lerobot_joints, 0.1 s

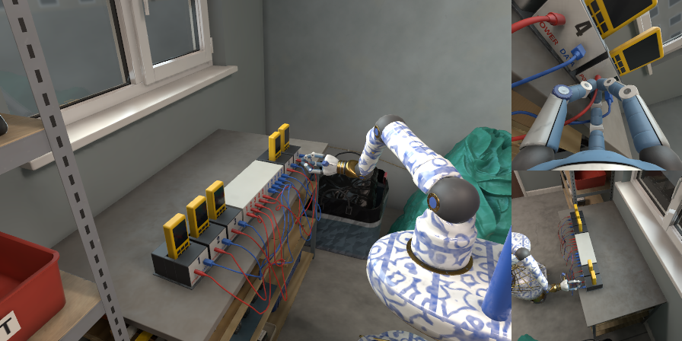R joints 53 74 -6 74 122 75 -90, 601 -447 805, 100 0 -4, 2 -87 50, 1, tips 0 -8 147, 7 3 147, -9 4 147. Torso joints 452. Base. Camera 132 868 1501, 42 -78 -47, -89 -46 -4
{"j1.pos": 53.3, "j2.pos": 74.2, "j3.pos": -5.8, "j4.pos": 74.2, "j5.pos": 121.8, "j6.pos": 74.8, "j7.pos": -90.1, "grip.pos": 1, "thumb_x.pos": 0.0, "thumb_y.pos": -7.8, "thumb_z.pos": 146.6, "index_x.pos": 6.6, "index_y.pos": 2.7, "index_z.pos": 146.8, "middle_x.pos": -9.3, "middle_y.pos": 4.5, "middle_z.pos": 147.1, "t1.pos": 452.1, "forward.pos": 0.0, "left.pos": 0.0, "turn_left.pos": 0.0}

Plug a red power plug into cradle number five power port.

{"j1.pos": 52.7, "j2.pos": 74.7, "j3.pos": -5.5, "j4.pos": 72.8, "j5.pos": 122.0, "j6.pos": 73.8, "j7.pos": -89.6, "grip.pos": 5, "thumb_x.pos": 0.0, "thumb_y.pos": 6.4, "thumb_z.pos": 138.6, "index_x.pos": -12.2, "index_y.pos": -7.2, "index_z.pos": 134.2, "middle_x.pos": 10.5, "middle_y.pos": -6.4, "middle_z.pos": 134.2, "t1.pos": 452.1, "forward.pos": 0.1, "left.pos": 0.1, "turn_left.pos": 0.0}
